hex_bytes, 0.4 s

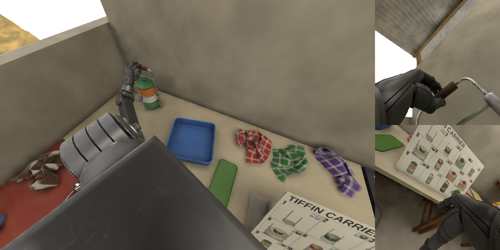R 288 556 -349, 0 100 0, 71 0 71, 81, tips 13 -10 103, 18 89 104, 3 90 105, -11 90 102, -24 88 86. L -261 381 646, 41 -1 91, 4 100 0, 11, tips 13 -28 104, 20 -51 105, 6 -52 105, -9 -35 47, -18 -35 43. Base. Head 45 55. Camera 1459, 0 82 57, 100 0 0

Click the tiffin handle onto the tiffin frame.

8008008008008008000008008008008008008008008008008008008008008008008028497F9800800800FFF800800800800800800800800800800800800800800800800800800800800
